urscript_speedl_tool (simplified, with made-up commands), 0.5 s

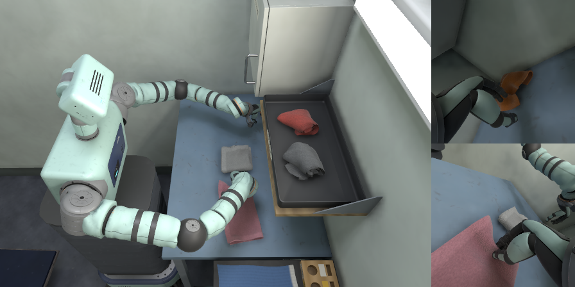R 55 1043 625, 0 100 3, -15 -3 99, 3, tips 12 28 105, 17 43 105, 4 44 106. L 182 979 953, 20 97 17, -75 26 -61, 36, tips 13 -15 104, 18 -63 105, 3 -63 105. Base. Camera 1072, -2 77 63, 100 2 0

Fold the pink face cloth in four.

right: speedl(in_tool([0.002, -0.022, -0.043, -0.16, 0.01, 0.00]), a=5)
right: rq_move(255)
right: set_thumb([0.000, 0.000, 0.000])
right: set_index([0.000, 0.000, 0.000])
right: set_middle([0.000, 0.000, 0.000])
left: speedl(in_tool([0.000, 0.000, 0.000, 0.00, 0.00, 0.00]), a=5)
left: rq_move(143)
left: set_thumb([0.000, 0.000, 0.000])
left: set_index([0.000, 0.000, 0.000])
left: set_middle([0.000, 0.000, 0.000])
set_base([0.000, 0.000, 0.000])
